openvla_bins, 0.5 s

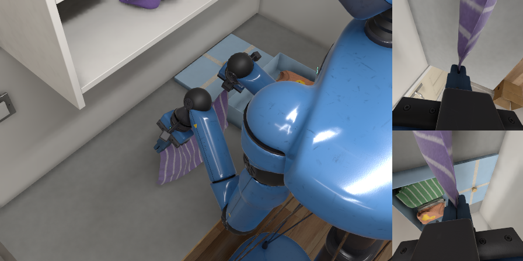R 116 -156 1437, -5 14 99, -80 -60 5, 6. L -108 50 1272, -50 57 65, 63 76 -17, 2. Base. Camera 1333, 1 -61 -79

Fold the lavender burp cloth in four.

128 128 128 128 128 128 1 128 128 128 128 128 128 0 128 128 128
